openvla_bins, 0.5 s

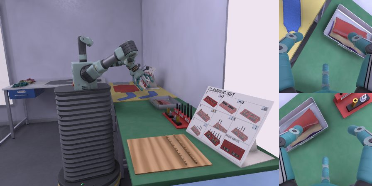R 64 -61 1643, 60 79 15, -63 58 -51, 109, tips 0 -63 146, 54 31 147, -54 31 147. L 13 -115 1907, 56 74 38, 81 -38 -44, 109, tips 0 63 147, 54 -31 147, -54 -31 147. Base. Camera 486, -3 -98 -20

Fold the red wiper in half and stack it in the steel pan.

123 126 125 129 128 125 196 128 128 128 128 128 128 128 128 128 122 125 127 128 128 125 196 128 128 128 128 128 128 128 128 128 128 128 128
